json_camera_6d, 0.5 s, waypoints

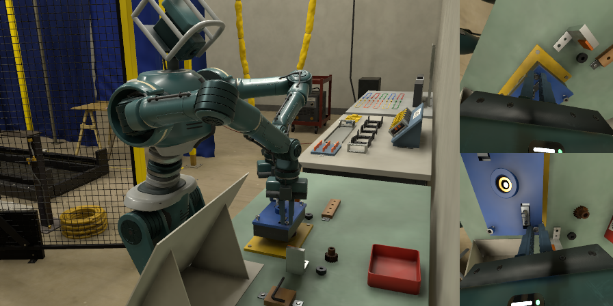R 161 189 1186, 3 96 27, 97 3 -22, 11. L 146 142 1355, 3 96 27, 100 -4 3, 12. Base. Camera 1434, -3 -96 -27
{"right": {"position": [0.161, 0.189, 1.186], "rotation": [0.222, -0.272, 0.936, 0.975, 0.030, -0.222], "gripper": 0.011}, "left": {"position": [0.146, 0.142, 1.355], "rotation": [-0.036, -0.270, 0.962, 0.999, -0.037, 0.027], "gripper": 0.012}, "base": [0.000, 0.000, 0.000]}

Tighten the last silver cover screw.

{"right": {"position": [0.160, 0.180, 1.184], "rotation": [0.206, -0.274, 0.940, 0.978, 0.033, -0.205], "gripper": 0.026}, "left": {"position": [0.146, 0.133, 1.354], "rotation": [-0.037, -0.270, 0.962, 0.999, -0.037, 0.028], "gripper": 0.027}, "base": [0.000, 0.000, 0.000]}
